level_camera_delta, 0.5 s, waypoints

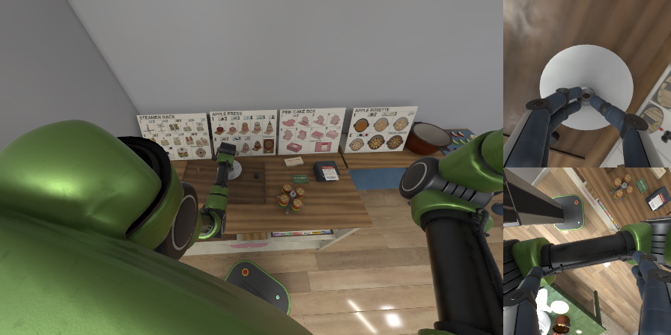R 301 205 17, 0 100 0, 54 0 84, 126, tips 0 -75 146, 12 74 147, -12 74 147. L -139 829 604, 0 100 0, -31 0 95, 11, tips 0 13 145, 12 -15 147, -12 -15 147. Base. Head 33 54. Camera 1706, 0 81 59, 100 0 0

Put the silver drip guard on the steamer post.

R501500500500500500500 L686449421500500499489t500485493i500513495m500512495 B500500500
